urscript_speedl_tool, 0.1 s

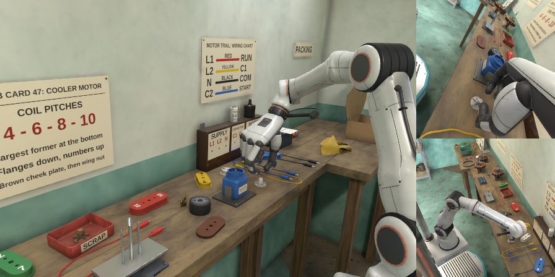R 182 408 981, -3 100 -2, -76 -4 -65, 12, tips 24 43 155, 25 91 157, 9 62 105, -14 58 94, -30 55 84. Camera 448, 1 29 96, 100 -2 0

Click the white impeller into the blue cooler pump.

speedl(in_tool([0.004, 0.003, 0.028, 0.00, 0.00, 0.00]), a=5)
rq_move(233)
set_thumb([0.000, 0.000, 0.000])
set_index([0.000, 0.000, 0.000])
set_middle([0.000, 0.000, 0.000])
set_ring([0.000, 0.000, 0.000])
set_little([0.000, 0.000, 0.000])
